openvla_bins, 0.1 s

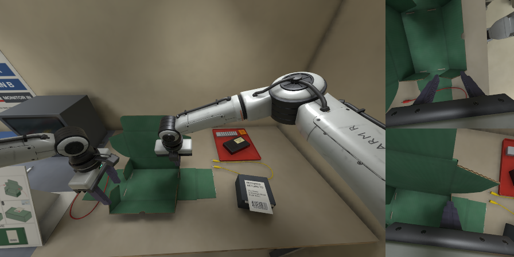R -68 155 581, -1 60 80, 100 -2 2, 0. L -304 234 484, 0 78 62, 3 62 -78, 68. Base. Camera 576, 0 -78 -62

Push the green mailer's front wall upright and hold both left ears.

128 128 128 128 128 128 0 128 123 133 128 128 128 135 128 128 128
